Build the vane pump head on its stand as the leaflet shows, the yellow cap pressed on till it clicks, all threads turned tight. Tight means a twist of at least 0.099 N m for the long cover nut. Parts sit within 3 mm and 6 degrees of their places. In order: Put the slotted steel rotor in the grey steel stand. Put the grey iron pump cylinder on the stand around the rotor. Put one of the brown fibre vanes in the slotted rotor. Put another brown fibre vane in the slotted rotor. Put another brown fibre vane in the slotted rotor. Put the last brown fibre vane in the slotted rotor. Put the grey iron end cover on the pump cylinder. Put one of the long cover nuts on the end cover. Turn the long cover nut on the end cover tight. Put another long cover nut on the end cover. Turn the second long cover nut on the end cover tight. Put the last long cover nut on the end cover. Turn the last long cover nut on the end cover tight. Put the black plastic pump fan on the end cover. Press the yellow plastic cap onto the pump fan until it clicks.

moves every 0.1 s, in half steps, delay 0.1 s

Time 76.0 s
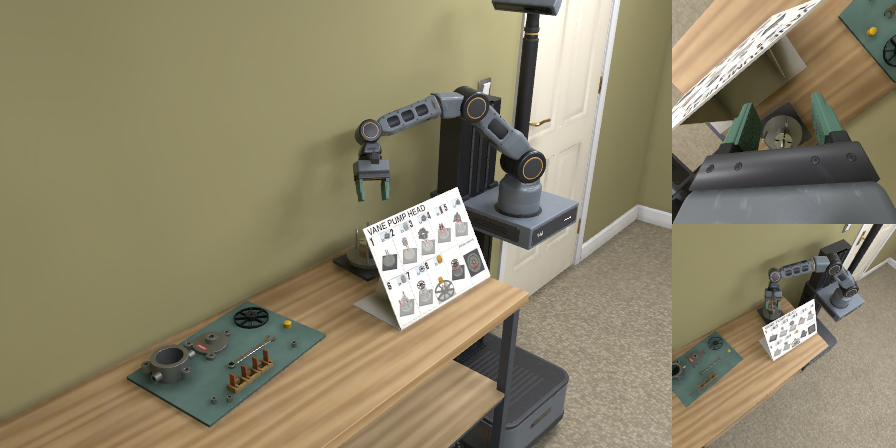C526 R523703705504585448402493479062e599647761

R498474464482572495500
R496476469482566495500
R497482476486552496500
R500488484490534498500
R499494493496516498500
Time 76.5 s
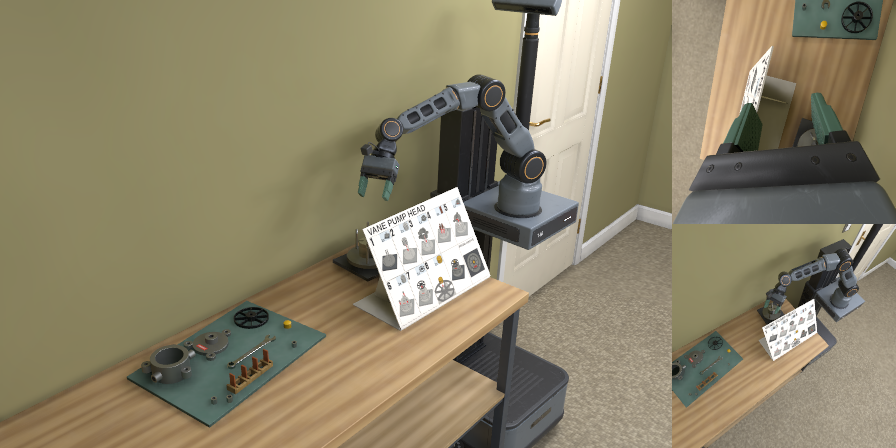C526 R522697696473577443409499541062e610639761

hold
R500500500500500500500
hold
B501500500
B510500499
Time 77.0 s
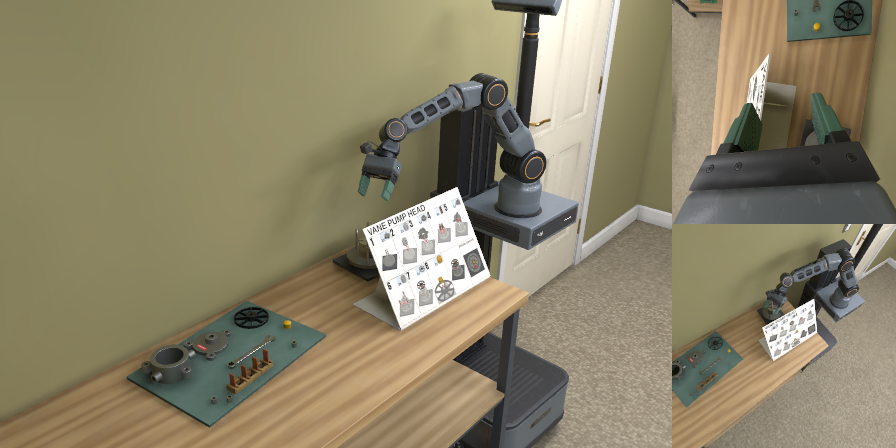C526 R522697695469576443412501548062e611639761

B525500498
B539500497
B546500497
B543500497
B533500497
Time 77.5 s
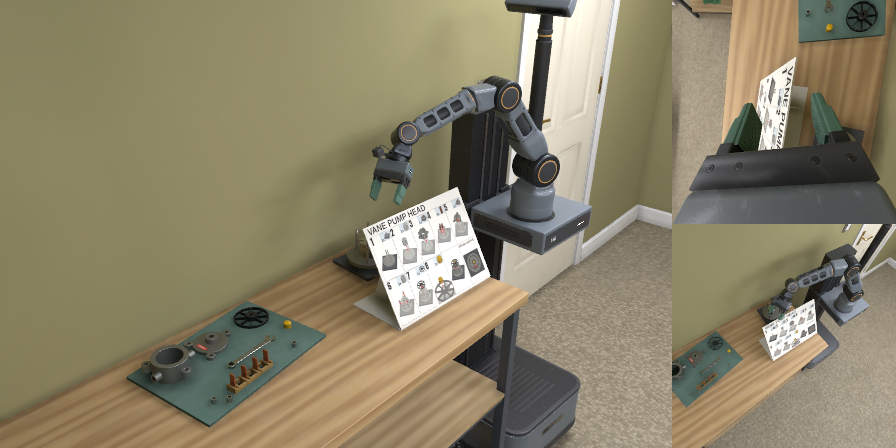C526 R533697683469577444413501549062e624639747

B517500498
hold
B501500500
B502500500
B503500500
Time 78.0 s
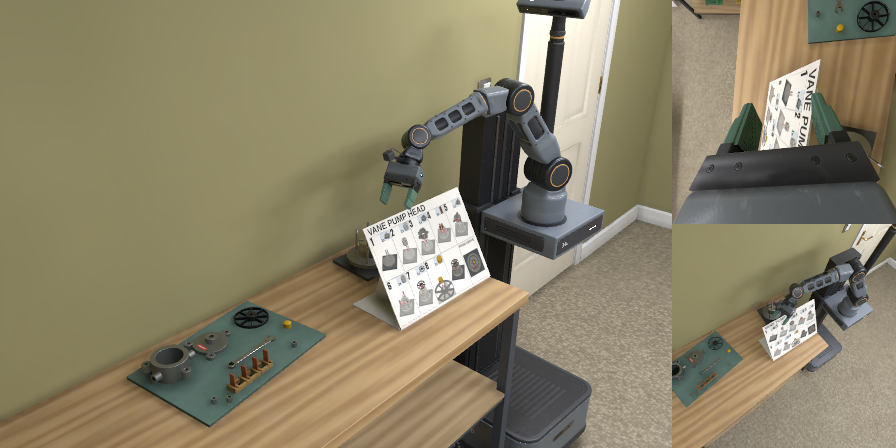C526 R537697680469576444413501549062e627639744

B504500500
B504500500
B505500500
B506500500
B507500499
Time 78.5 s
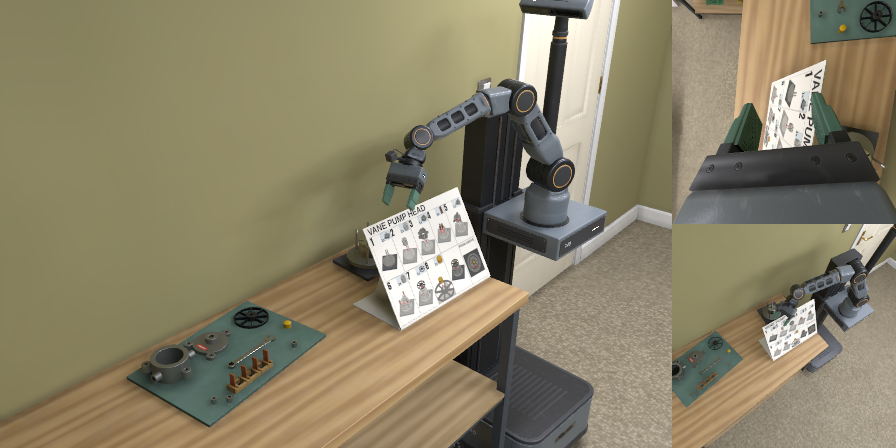C526 R539697678469576444413501549062e629639742

B508500499
B509500499
B509500499
B510500499
B510500499
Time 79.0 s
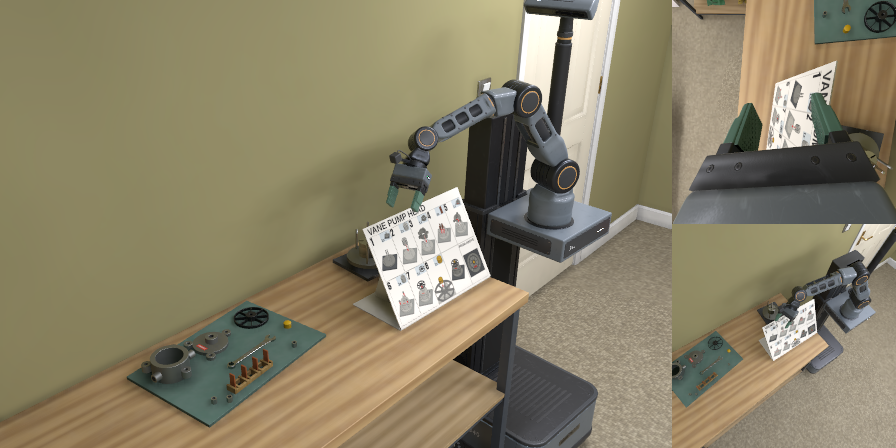C526 R541697675469577444413501549062e631639739

B510500499
B510500499
B511500500
B511500500
B511500499
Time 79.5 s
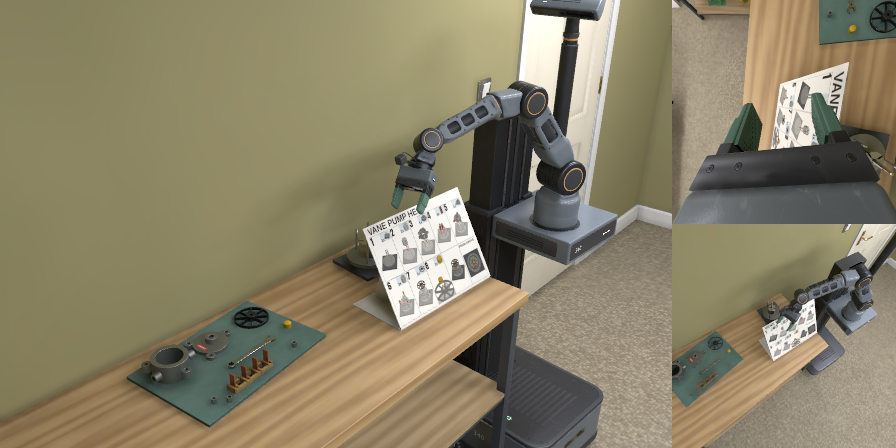C526 R545697671468576444413501550062e635639735

B511500499
B511500499
B510500499
B510500499
B510500499
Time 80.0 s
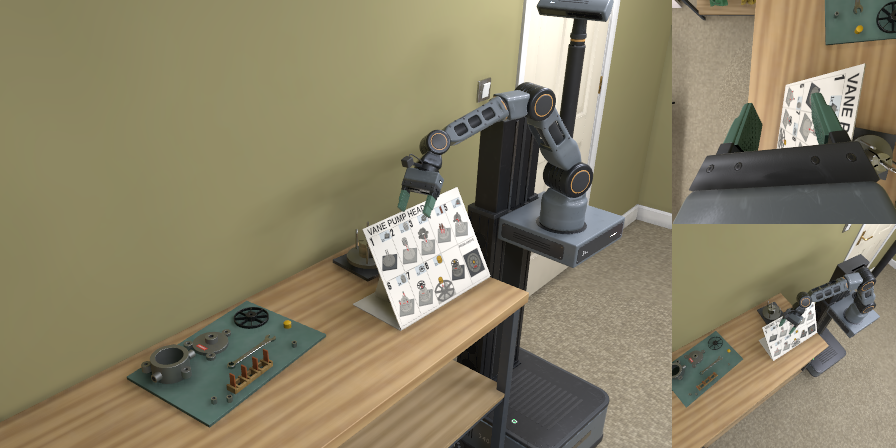C526 R549697667468577444413501550062e639639731

B509500499
B508500500
B508500500
B508500500
B507500499
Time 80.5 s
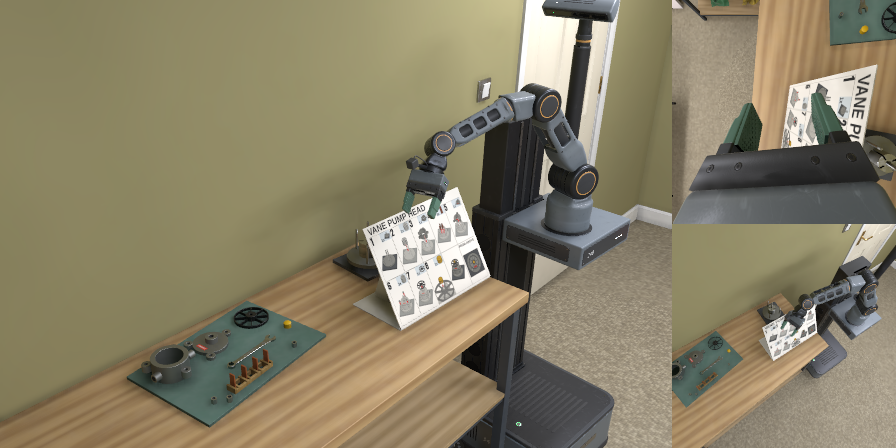C526 R552697664468577444413501550062e642639727

B506500499
B505500500
B504500500
B503500500
hold
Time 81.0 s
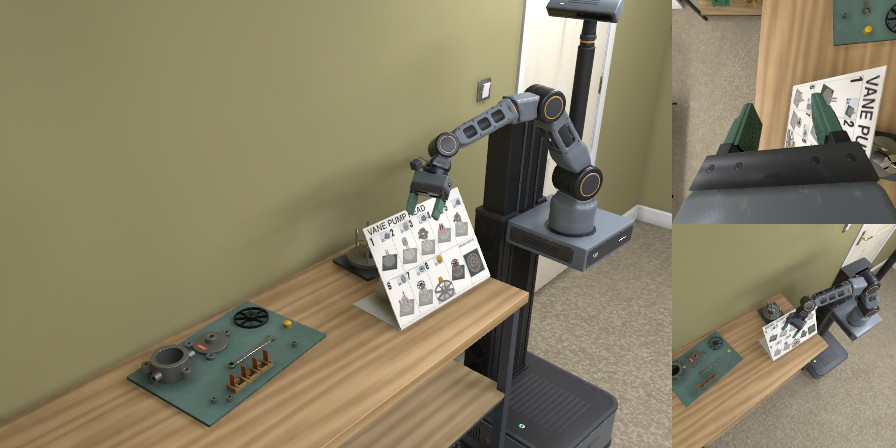C526 R554697662468577444414501550062e644639725

B501500500
hold
hold
hold
hold
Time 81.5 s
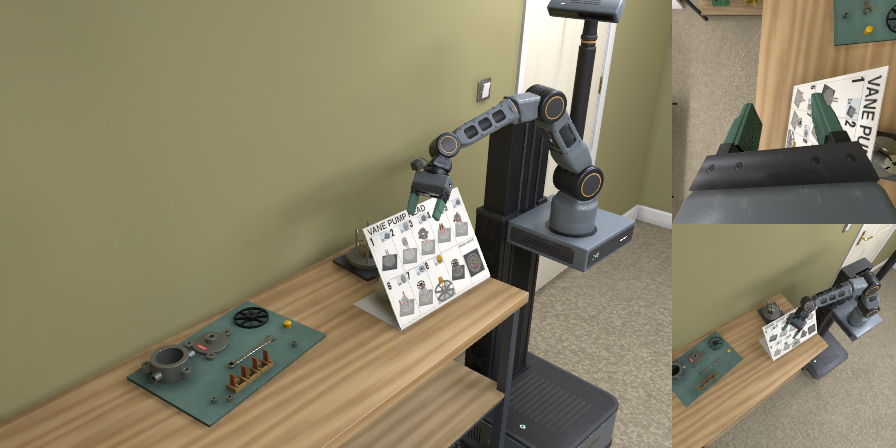C526 R554697662468577444414501550062e644639725

hold
hold
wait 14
B502500501
B505500502
B507500503
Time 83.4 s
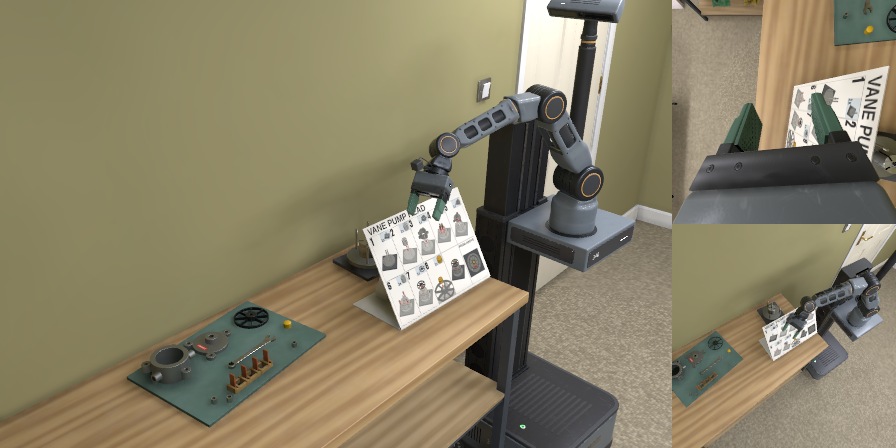C526 R554697661468576444413501550062e645639725

B508500504
B508500504
B510500508
B512500511
B513500513
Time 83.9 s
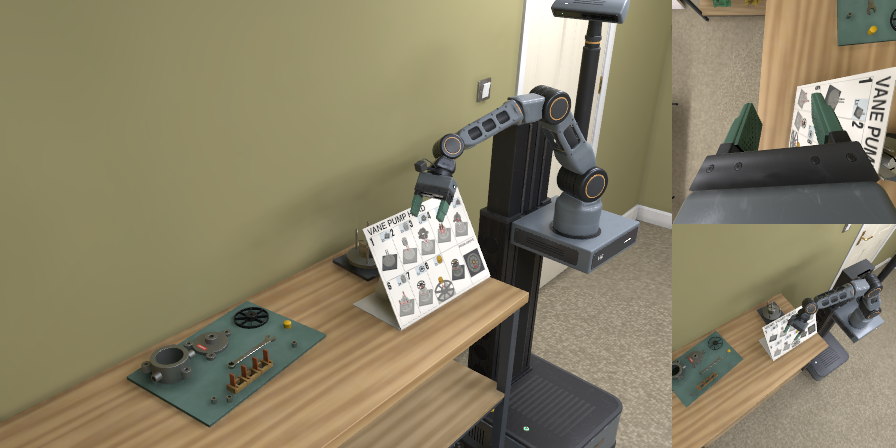C526 R556697659468576444414501550062e647639722

B513500516
B513501520
B512501525
R503500497 B511500527
B509500527
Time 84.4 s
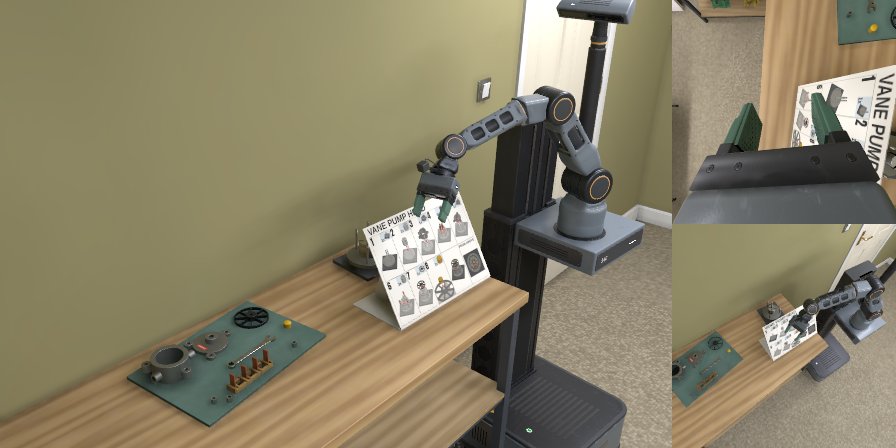C526 R558696658467576445414501552062e649639720

hold
hold
hold
hold
hold
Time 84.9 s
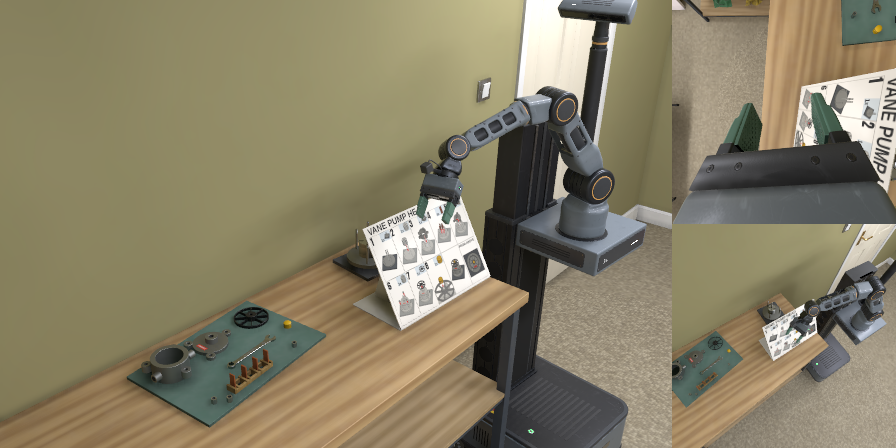C526 R560697656468576444414501551062e650639719

hold
R499500499
hold
hold
B500500500
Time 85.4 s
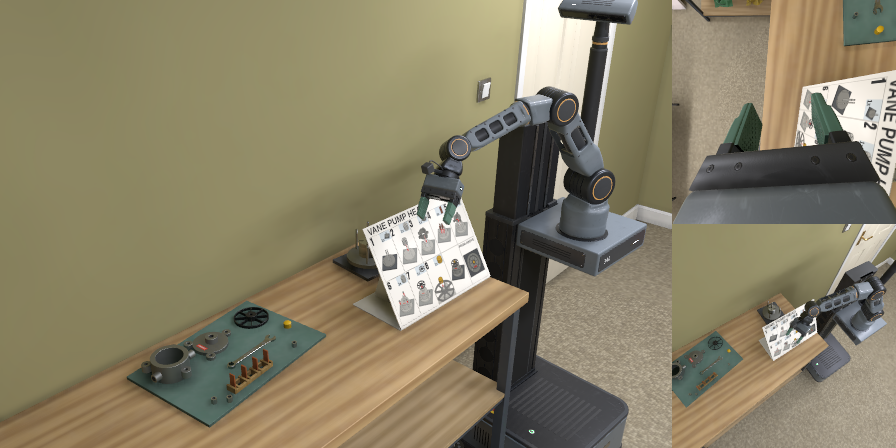C526 R560697655468577444414501551062e651639718

hold
hold
hold
hold
hold
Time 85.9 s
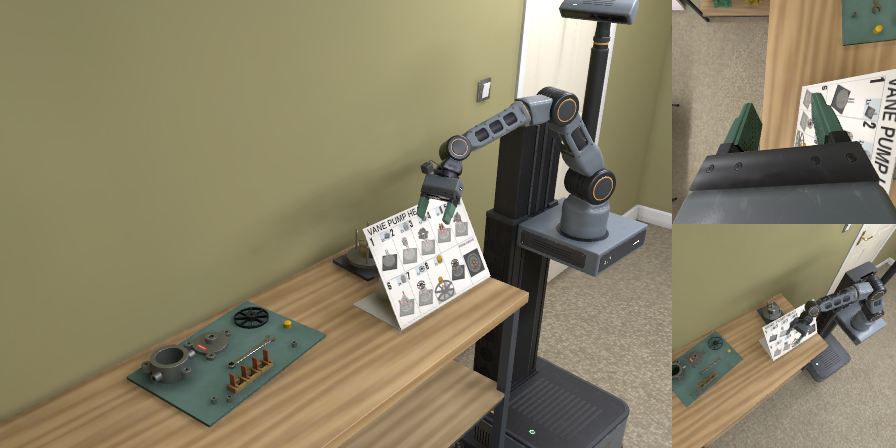C526 R560697656467576444414501551062e651639718

hold
hold
hold
hold
hold
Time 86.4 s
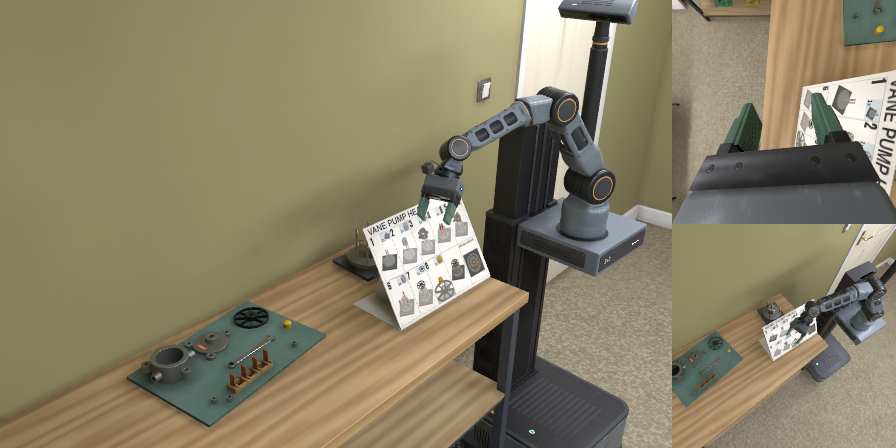C526 R560697655468576444414501551062e651639718

hold
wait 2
R499500501
R500500500
B501500509
B501500525
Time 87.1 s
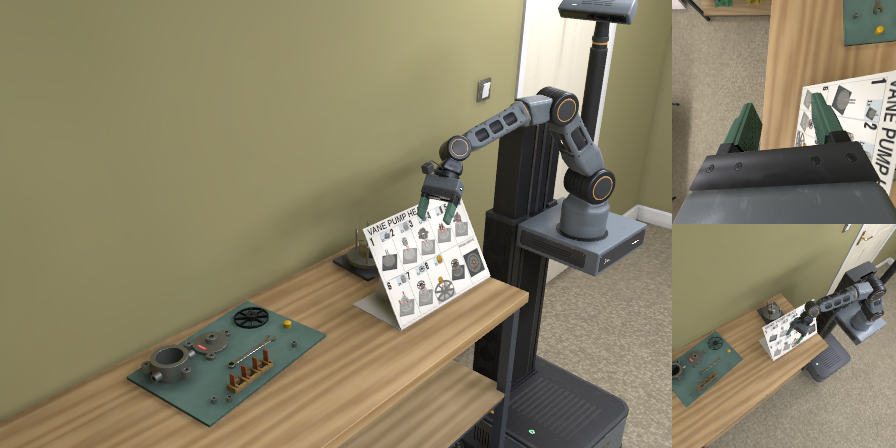C526 R560697655468576444414501550062e651639718

R501500499 B501500543
B502500554
B505500552
R502500496 B509500539
R505500493 B515499517
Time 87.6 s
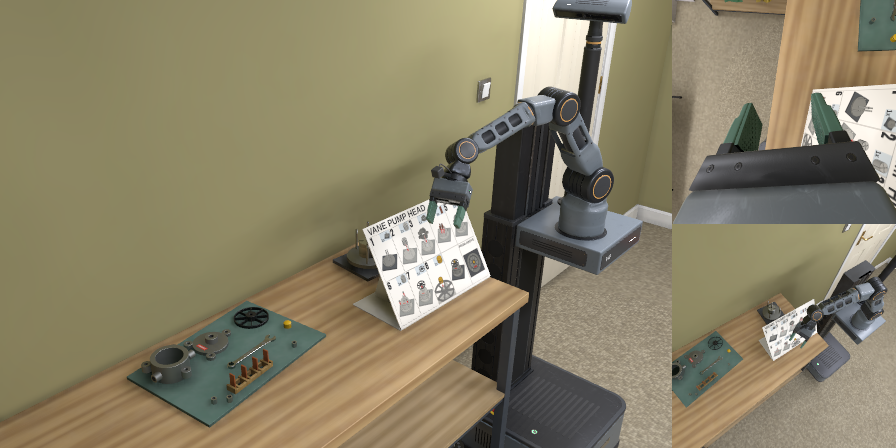C526 R568697646473576441410501543062e653639717

R496500505 B524499502
B533499504
B533500507
B523500507
B509500505
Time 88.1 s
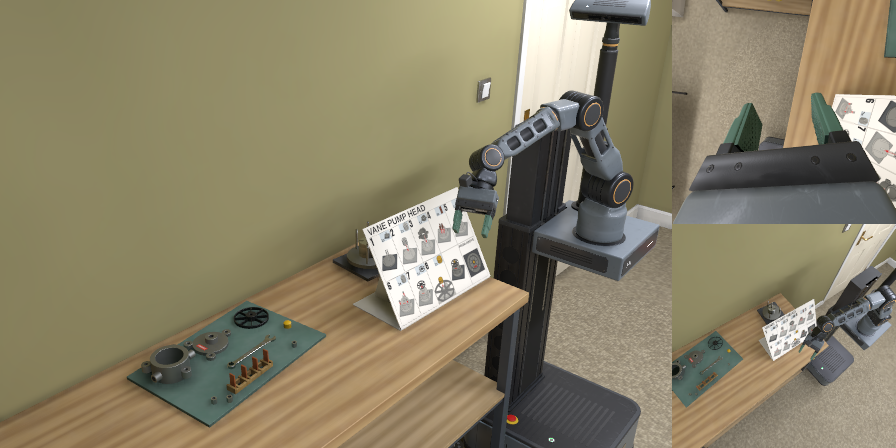C526 R582697633474577441409500541062e665639706

B502500499
B503500489
B507500480
B510499474
B513499470
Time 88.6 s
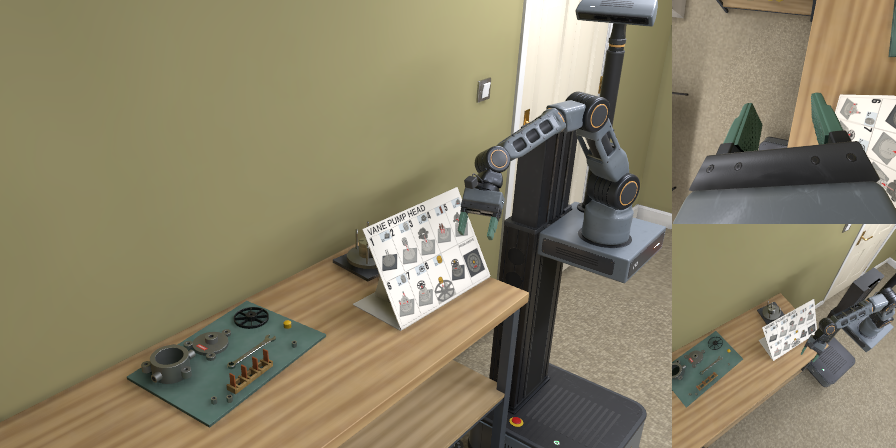C526 R582697633472577442410501543062e668639704

R498500501 B515499466
B518499461
B520499455
B523499450
B525499445
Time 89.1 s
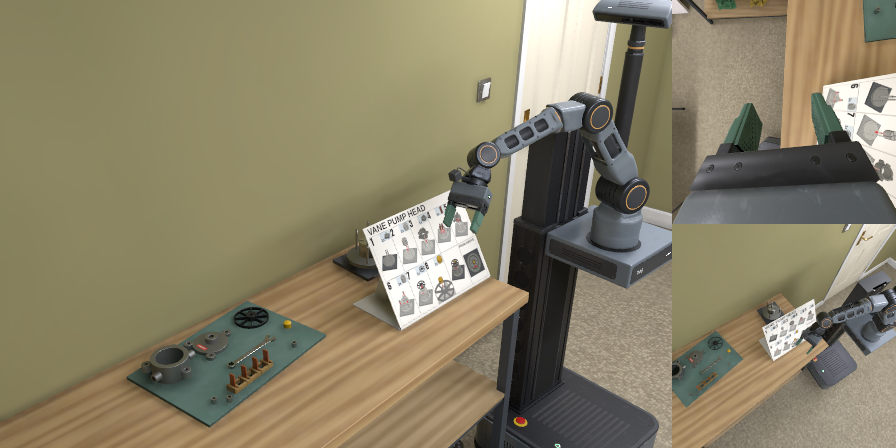C526 R575697644465577446417501555062e669639702

B527498440
B528498436
R499498502 B530498433
B531498430
R500500500 B533498425
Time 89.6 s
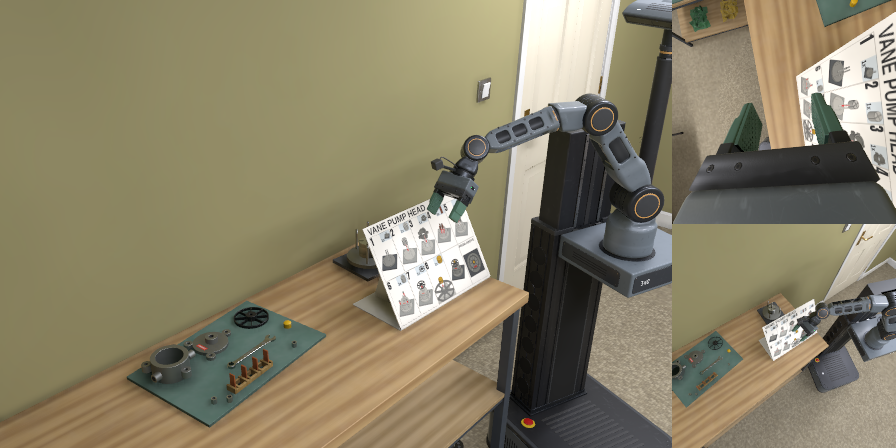C526 R565696665452576457434501575062e671639696

B534497422
B535497419
B535497419
B536497418
R500500500 B536497417
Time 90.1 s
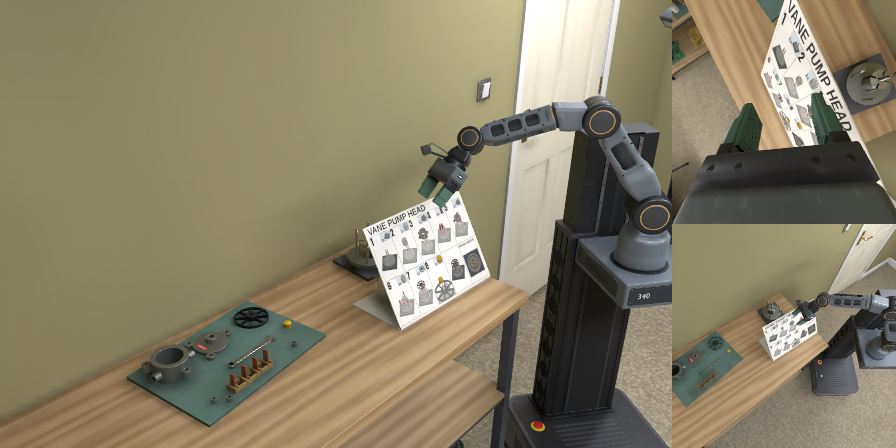C526 R561696690442576472457501590062e672639691

B536497417
B536497417
B536497417
B535497419
B534497422
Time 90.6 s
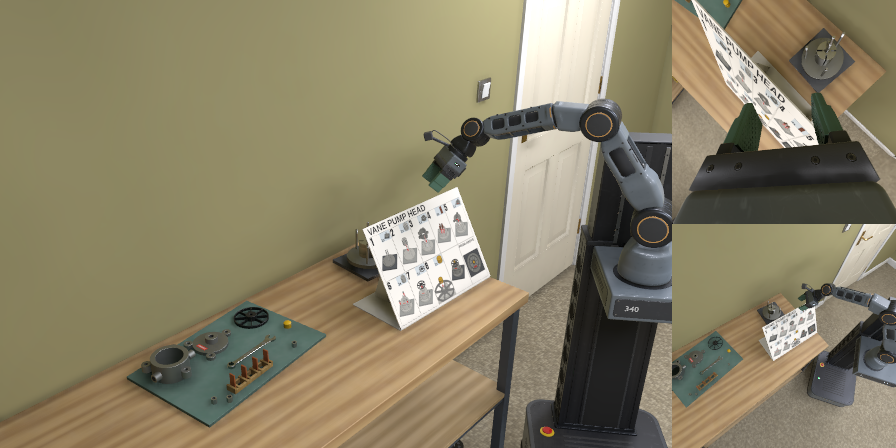C526 R566697719436577492488501599062e671639684

B534497424
B533497427
B531497430
B529497435
R500500500 B527498440
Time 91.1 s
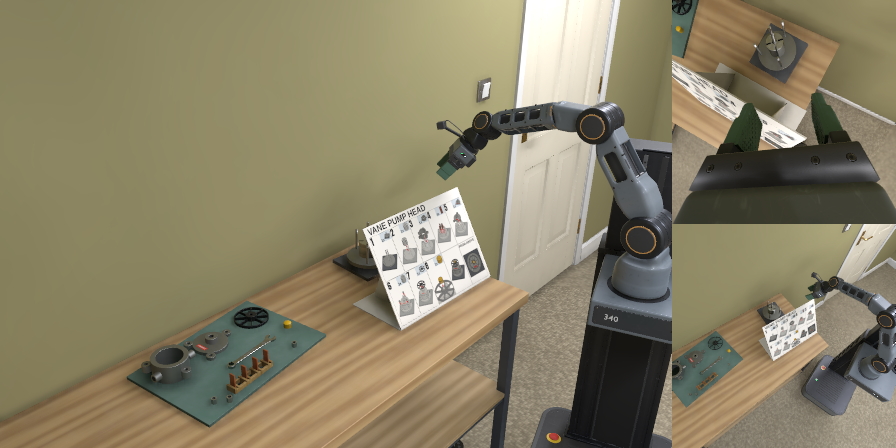C526 R578696742437576511518501598062e668639679

B525498445
B523498449
B521498453
B519498460
R499500498 B517499465
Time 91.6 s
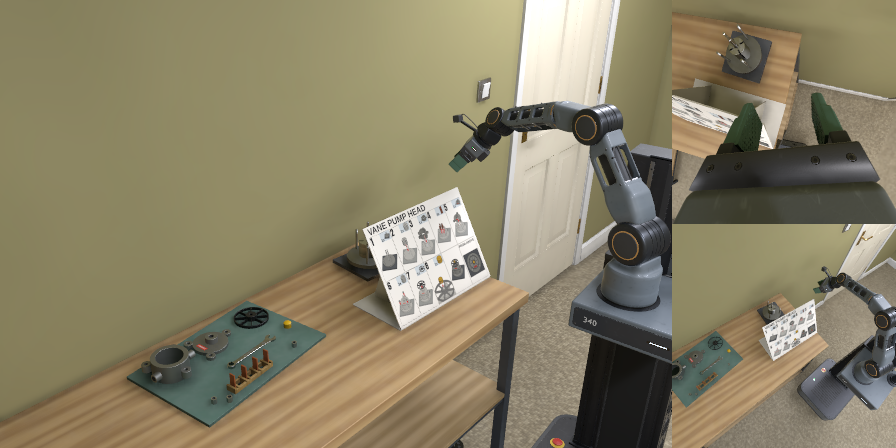C526 R591696757441576525539501592062e665639675

B514499471
B511499476
B508499480
B506499486
R497500500 B503499491
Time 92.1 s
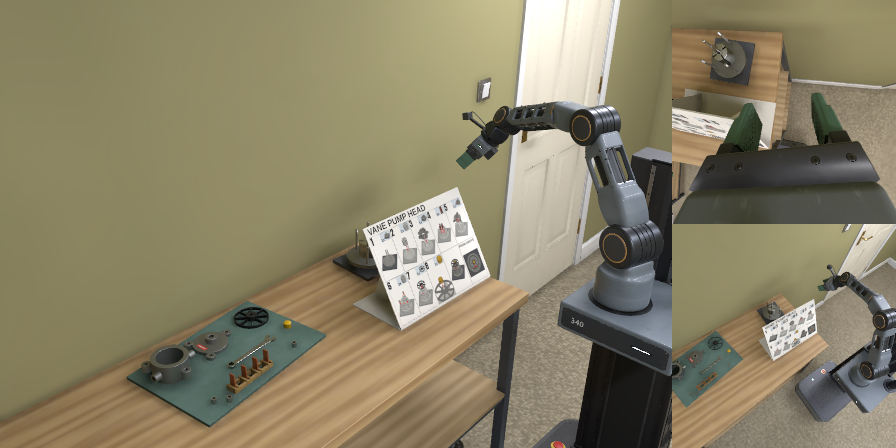C526 R598697763444576531549501587062e663639673

B502499496
R500500500 B504499498
B509499498
B515499501
B520499504
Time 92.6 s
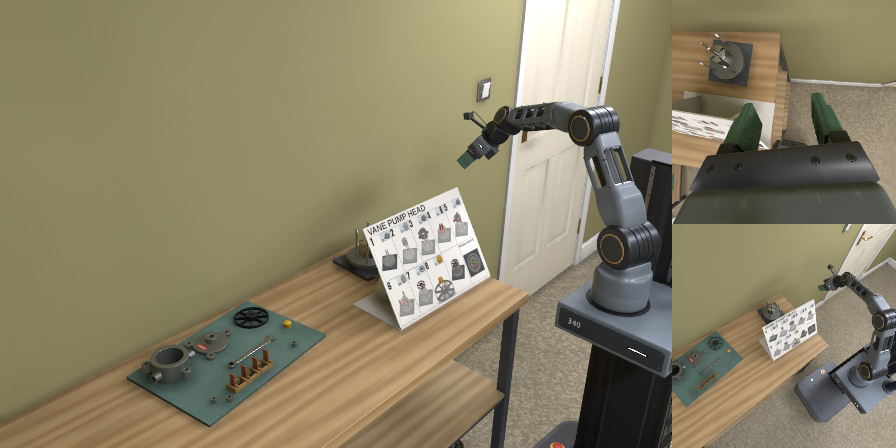C526 R599697763444576532551501586062e662639672

B526500508
B531500510
B536500511
B540500511
B545501512
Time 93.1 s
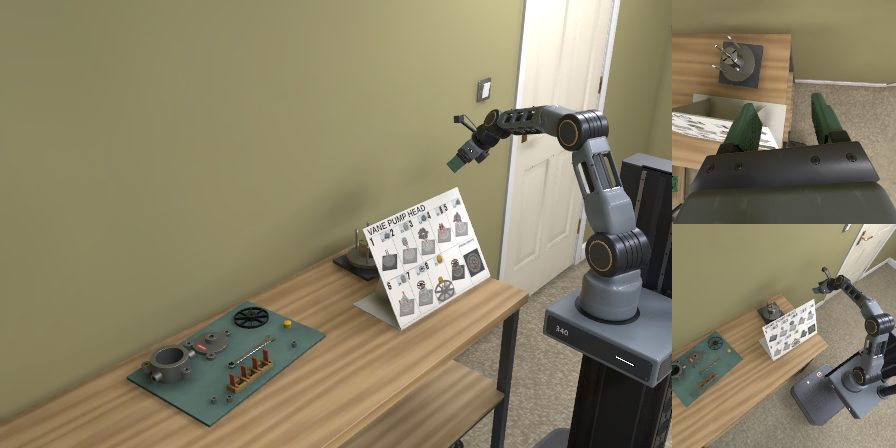C526 R588697754444576533551501586062e651639663

B549501512
B553502511
B557502510
B561502509
B564502506
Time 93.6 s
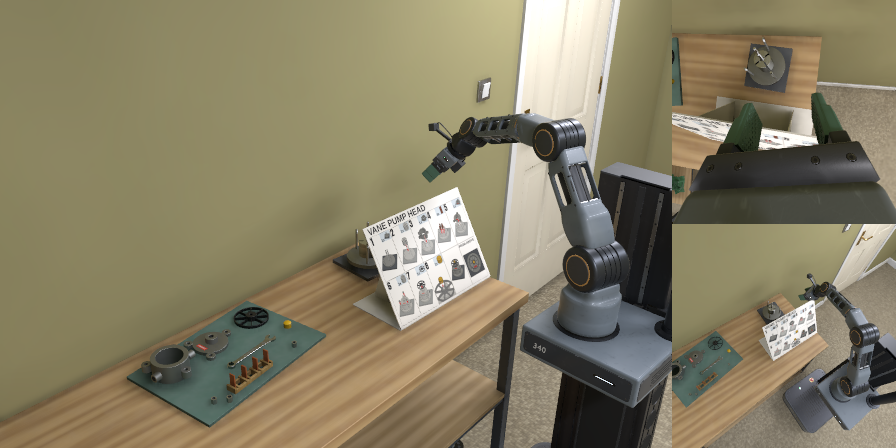C526 R566697734444576531550501587062e630639644

B566502506
B569502505
B571502503
B572502502
B573502501
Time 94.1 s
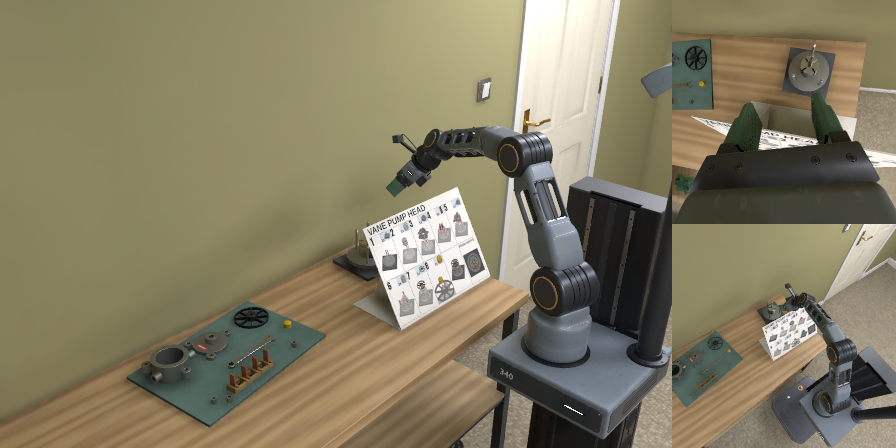C526 R533697704443577530548501588062e597639613

B575501501
B575501500
B575501501
B575501502
B574501501
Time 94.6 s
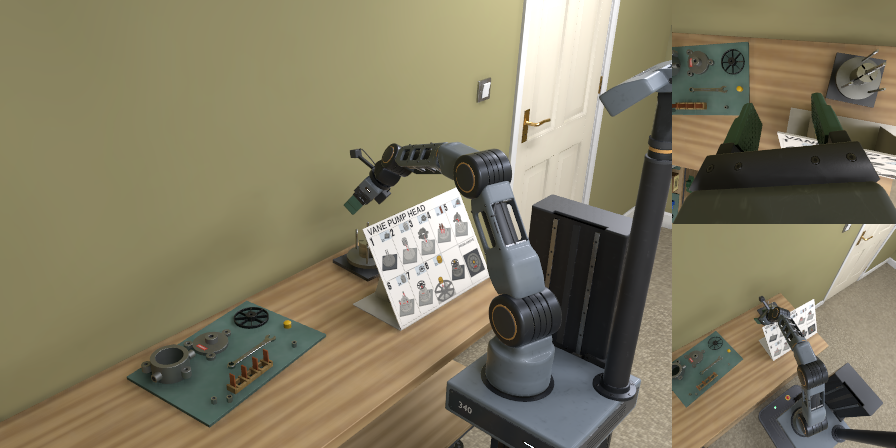C526 R506697678443577530547501588062e573639590

B573501501
B571501501
B569501502
B567501502
B565501501
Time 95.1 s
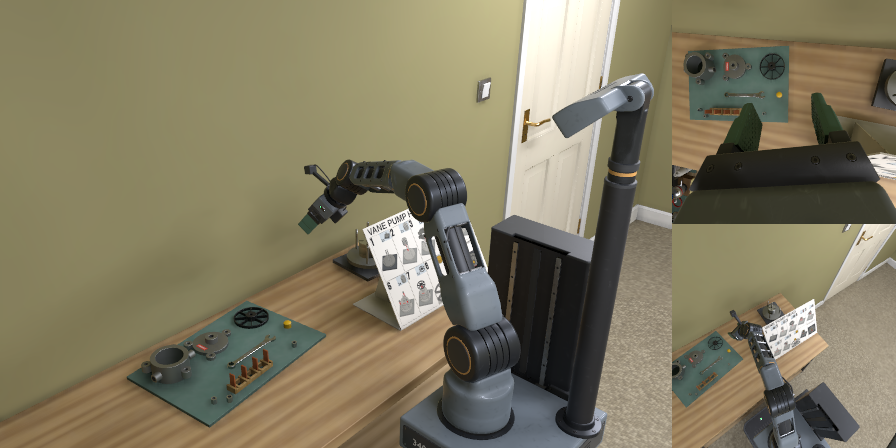C526 R477697649443577529546501589062e545639562

B562500500
B558500500
B554500501
B550500502
B547500501
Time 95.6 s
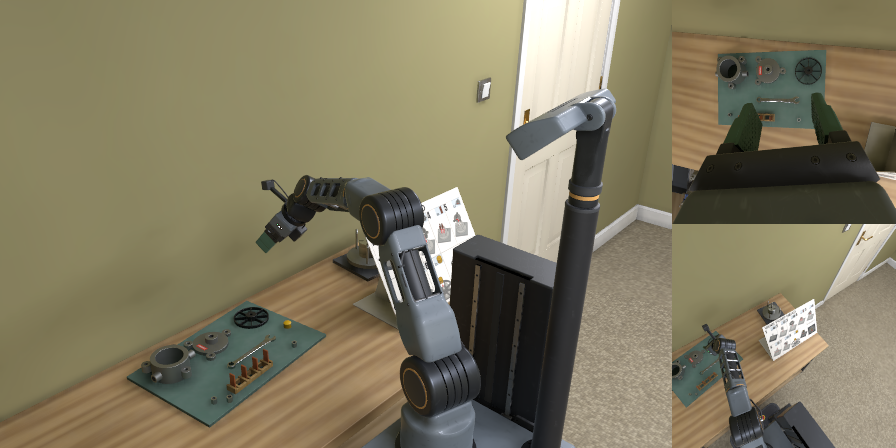C526 R453697625442577529545501589062e522639539

B542500501
B537500501
B532500501
B528500501
B522500501
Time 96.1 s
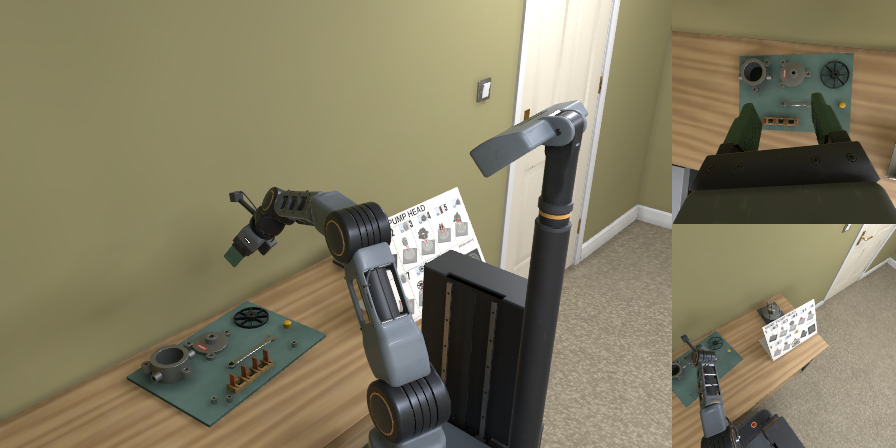C526 R437697609442577528544501590062e506639523

B517500500
B512500501
hold
hold
hold
